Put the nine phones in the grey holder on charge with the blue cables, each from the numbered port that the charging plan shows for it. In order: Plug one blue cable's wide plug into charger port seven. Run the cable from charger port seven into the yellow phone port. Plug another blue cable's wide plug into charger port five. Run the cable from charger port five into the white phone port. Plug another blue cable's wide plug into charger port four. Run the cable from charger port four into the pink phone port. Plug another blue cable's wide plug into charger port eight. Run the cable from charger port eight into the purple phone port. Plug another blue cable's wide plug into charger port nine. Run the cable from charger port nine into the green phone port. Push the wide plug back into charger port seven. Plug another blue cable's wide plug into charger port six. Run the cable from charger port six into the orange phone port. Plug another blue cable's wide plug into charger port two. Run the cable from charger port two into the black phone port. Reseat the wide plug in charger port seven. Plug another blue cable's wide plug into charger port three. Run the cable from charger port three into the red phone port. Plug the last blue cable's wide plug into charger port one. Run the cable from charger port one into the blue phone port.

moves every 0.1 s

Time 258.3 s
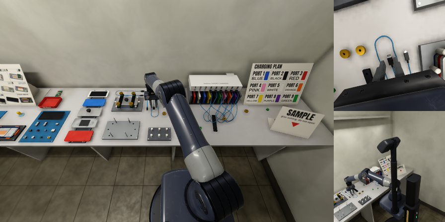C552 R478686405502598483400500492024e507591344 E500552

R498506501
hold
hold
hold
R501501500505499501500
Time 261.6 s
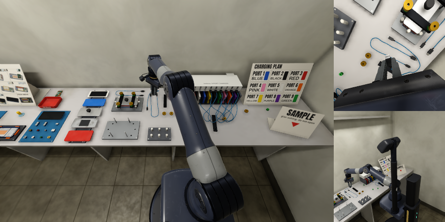C552 R480657414490599490427499568015e513578342 E500552

R502453514494538507500
R501452516494541510500
R500451517495542512500
R498451517496542513500
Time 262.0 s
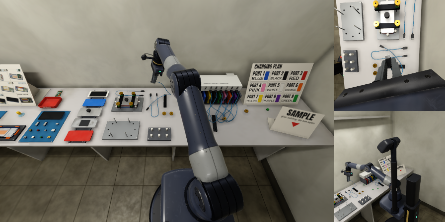C552 R479636421470595495481499598015e519577343 E500552

R496451515499542515500
R495452514501541515500
R492452514503540515500
R491452515506540514500
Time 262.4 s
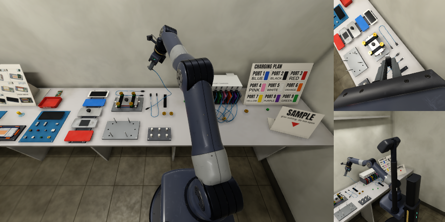C552 R477618428454587517534500594015e524562335 E500552

R491452513507538512500
R491452509508535511500
R492455504508531508500
R494455499508529506500
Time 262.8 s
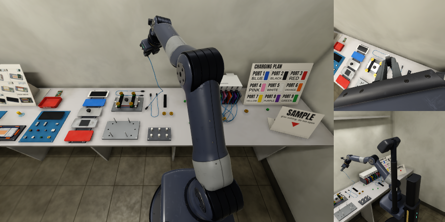C552 R472596432461575553581500559015e523549322 E500552

R497455493507526504500
R500456487505523503500
R504458480503520502500
R507461474502517501500
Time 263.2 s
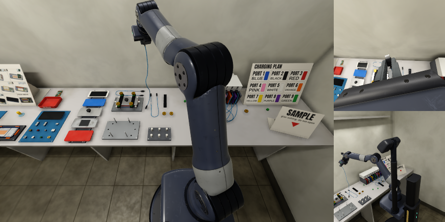C552 R472577426479570568596500529015e521540310 E500552

R511466468501513500500
R514470464500510500500
R518472459498507500500
R522475455496505500500
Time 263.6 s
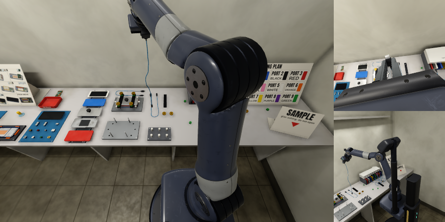C552 R479564410489570570599500516015e524532296 E500552

R526479451495503499500
R529482447495501499500
R531485445494500499500
R533489446493500499500
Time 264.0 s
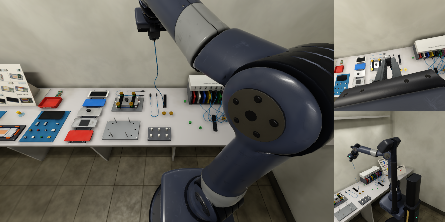C552 R491557387491575565599500514015e534526277 E500552

R535494446493500499500
R536499446493500499500
R536504448493500499500
R538507449492501499500
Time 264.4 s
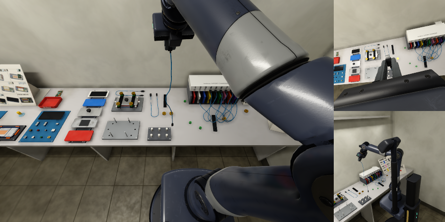C552 R505556367492580559599500513015e545525257 E500552

R541509450491500499500
R543510454490500498500
R545510458488500498500
R547511462487500498500
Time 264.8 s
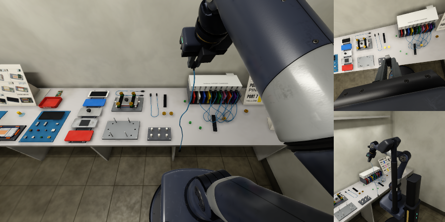C552 R526561344494589545599500513015e548529239 E500552

R550510467487501498500
R551510471488501498500
R551510475489500498500
R548510480490500499500
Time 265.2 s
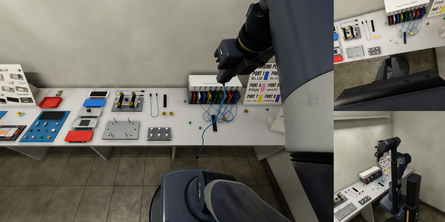C552 R545565333496595532599500512015e537531233 E500552

R546510484490500499500
R543508488491500498500
R541505491492500498500
R537504494494500499500
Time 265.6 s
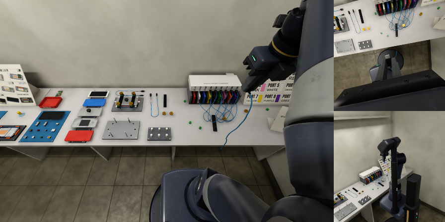C552 R566568327498598519599500511015e530529241 E500552

R533502497495500499500
R529501498495500499500
R524500500
R519500501
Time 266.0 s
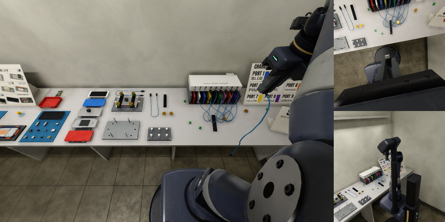C552 R577569326498599514599500511015e531527249 E500552

R514500501501500500500
R509500500502500500500
R504500500
R502500500
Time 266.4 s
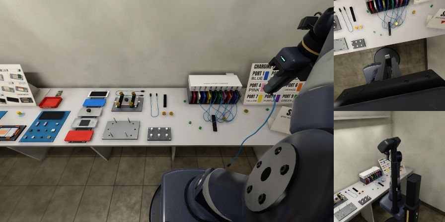C552 R580569326498599516599500511015e531527251 E500552

hold
hold
hold
hold
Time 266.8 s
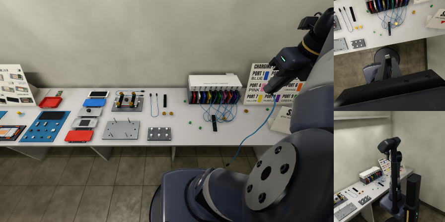C552 R580569326498599516599500511015e531527251 E500552

R500500500
R499501501
hold
R500500500
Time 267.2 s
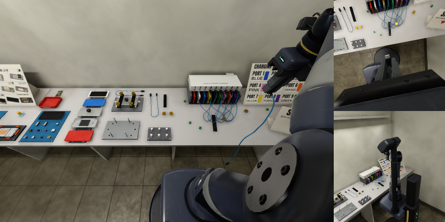C552 R580569326498599515599500511015e531527251 E500552

hold
hold
hold
hold
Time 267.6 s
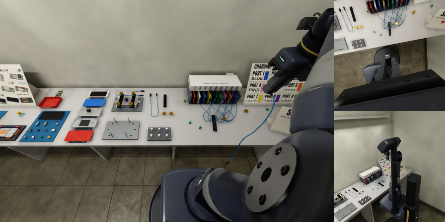C552 R580569326498599516599500511015e531527251 E500552

hold
hold
hold
hold
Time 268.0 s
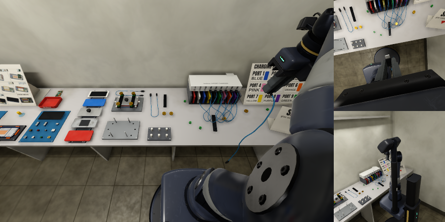C552 R580569326498599516599500511015e531527251 E500552

hold
hold
R500505500
R500511500
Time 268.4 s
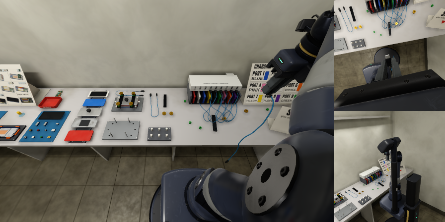C552 R580571326498599515599500511015e531527251 E500552

R500517500
R500525501500501500500
R500532502
R500538505501500500500
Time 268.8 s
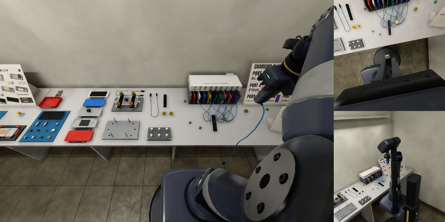C552 R580583327498599516599500510015e530527250 E500552

R499543510
R498547515502500500500
R497549522
R496547527503501500500
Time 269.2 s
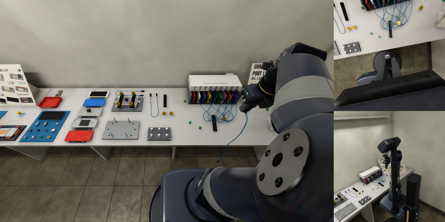C552 R579604335498598518599500510015e534526254 E500552

R495544534503500500500
R493540539503500500500
R492537545503500501500
R490535549503500501500
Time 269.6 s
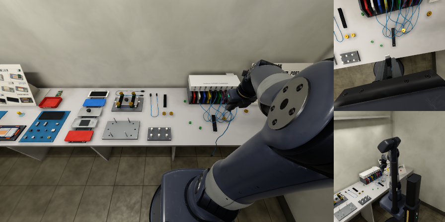C552 R575622352498598521599500510015e543525269 E500552

R489533551
R488531551
R488529553
R488527552500501500500
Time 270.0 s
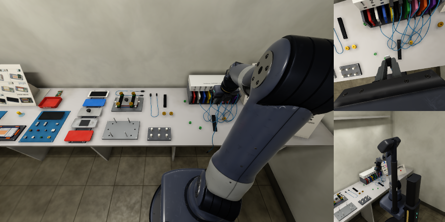C552 R570636375498598521600500510015e550530292 E500552

R489526551498502500500
R490525550498502500500
R490525550497503500500
R491523547497503500500
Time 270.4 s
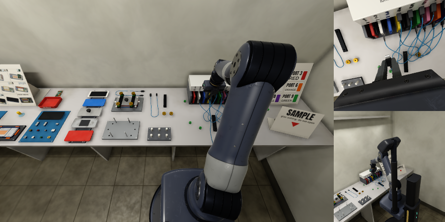C552 R566646393499599517600500507015e552541314 E500552

R493520541497503500500
R495517534497503500500
R496513526497503500500
R497510521498503500500
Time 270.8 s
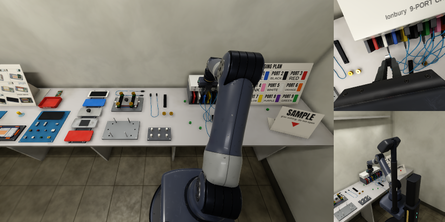C552 R563655410499599511600500501015e552554329 E500552

R498506515499502500500
R499504510499501500500
hold
hold
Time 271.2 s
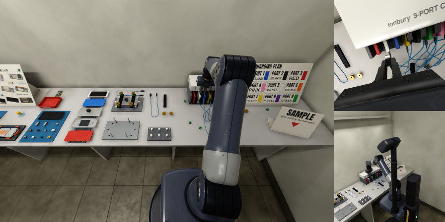C552 R562657414500600510600500500015e552559334 E500552

R500499499
hold
hold
hold
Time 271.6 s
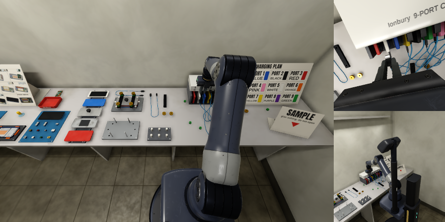C552 R562657414500600510600500500015e552559334 E500552

hold
R501498498
hold
hold
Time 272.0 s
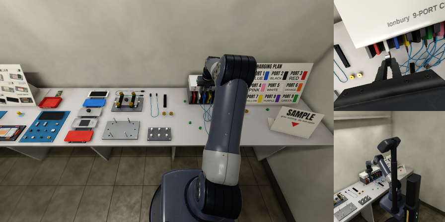C552 R563656414500600510600500500015e552558333 E500552

hold
hold
R500502502
R500506505499500500500
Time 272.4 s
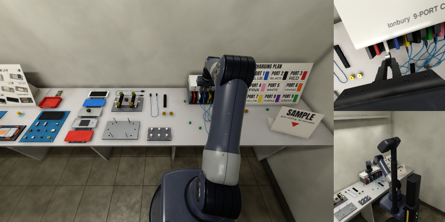C552 R563657415500600509600500500015e552559334 E500552

R500511508
R500514510499499499500
R500513511499499499500
R500510511499500500500
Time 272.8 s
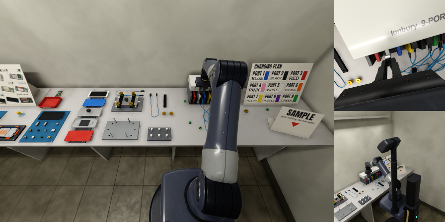C552 R562663419500600507600500501015e552566339 E500552

R500505509
R500501507500500500500
R500499505
R500500505
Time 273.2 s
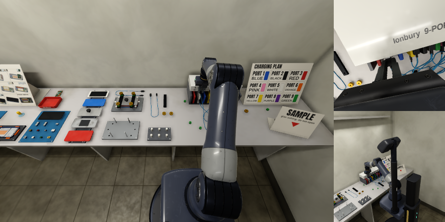C552 R562664423500600507600500501015e552570342 E500552

R500500506
R500499506
R500498506
R500498508
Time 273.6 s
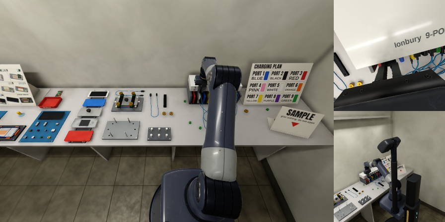C552 R562664424500600505600500501015e552573344 E500552

R500498509
R500498509
R500498507
R500498507
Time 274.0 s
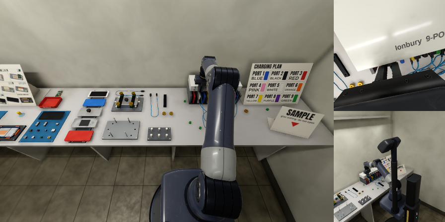C552 R562664426500600504600500501015e552575345 E500552

hold
hold
hold
R500498505
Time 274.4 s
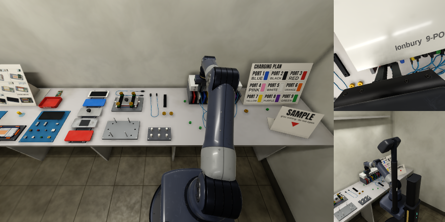C552 R562664426500600504600500501015e552576345 E500552

R500498503
R500498501
R500498500502500500511
R500498499
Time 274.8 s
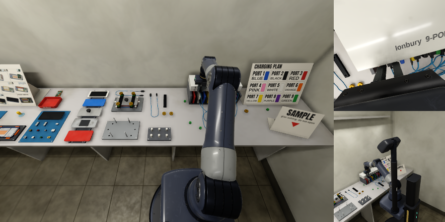C552 R562664426500600506600500501024e552574344 E500552

hold
hold
hold
R500496499
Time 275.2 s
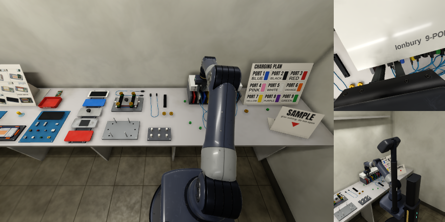C552 R562664425500600507600500501026e552573343 E500552

R500493497
R500487493
R501483490
R501481488
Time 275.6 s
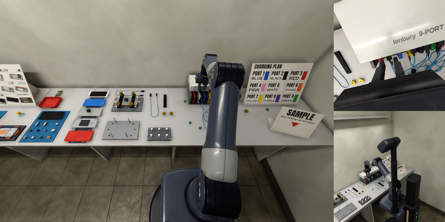C552 R562658423500600507600500501026e552569341 E500552

R500482486
R500486487
R500491490
R500495495
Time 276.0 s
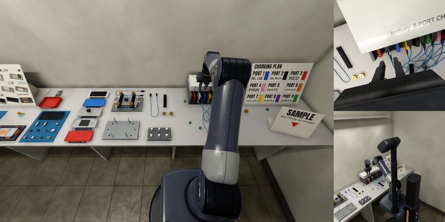C552 R562653418500600507600500501026e551562336 E500552

hold
hold
hold
R502499494500504499518
R505498488500509497500
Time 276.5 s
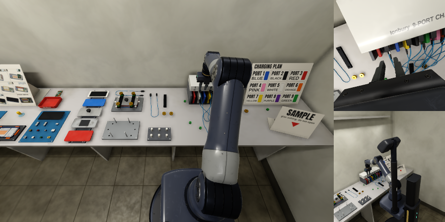C552 R563653417501600506600499498027e551561336 E500552

R507497481499516495500
R510498473497523494500
R513498466496530493500
R516498458494536491500
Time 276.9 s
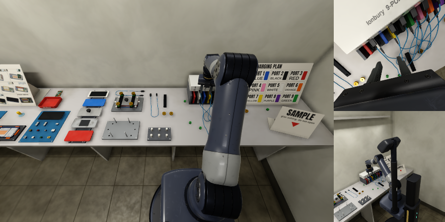C552 R567652406511599501593490465044e550555331 E500552

R518499454492540491500
R518500453491542492500
R518502452489542494500
R516504452489540497500
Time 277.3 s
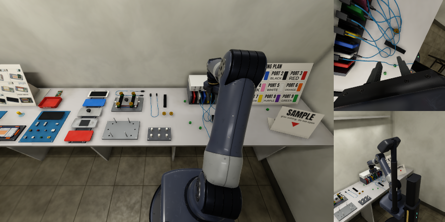C552 R575652386517596478555472421044e552552328 E500552

R515510449489540501500
R513515449490538504500
R512521448491536507500
R510524448493535509500
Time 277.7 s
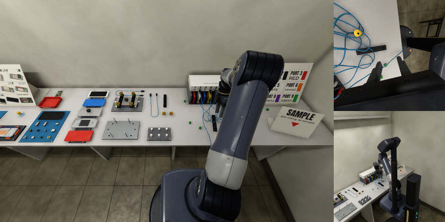C552 R580659364494591460505460408044e562552325 E500552

R510527446495535511500
R509528447497534511500
R508529449498534511500
R508530449500535512500
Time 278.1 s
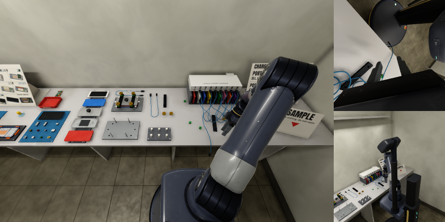C552 R584672341458585468465452419044e579554318 E500552

R505531455503534513500
R502533463506532513500
R499536472509530514500
R496535480511528513500
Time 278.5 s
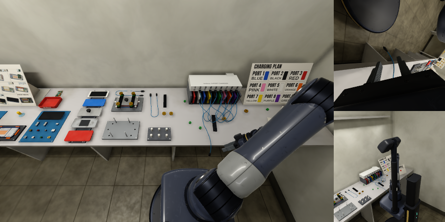C552 R585687325433574503440447440044e602563307 E500552

R494532488511524511500
R494527494511519508500
R494520498508513506500
R496513499505508504500
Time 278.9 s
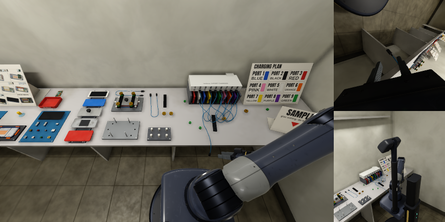C552 R583699322428561534431446451044e616578298 E500552

R498506500503504501500
hold
hold
hold
R500500499
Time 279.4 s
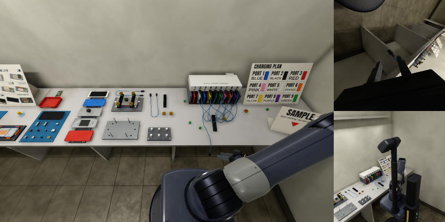C552 R582700321429559538430447453044e618581297 E500552

R500500500501500500484
R497502500505499500500
R494504501510497500500
R490507502517493501500
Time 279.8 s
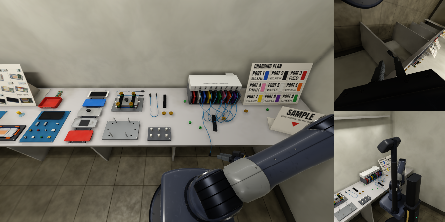C552 R581701322428556541431451447028e620584296 E500552

R487510503524490502500
R486512504527489504500
R486511503525489505500
R489508502519491505500
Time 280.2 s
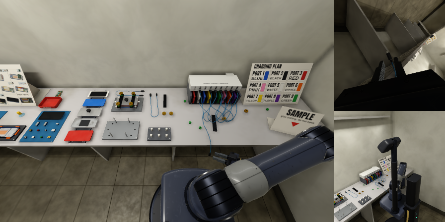C552 R576706323419535546444472422028e625601296 E500552

R493505501512493504500
R496503500506496502500
R498501500502499501500
hold
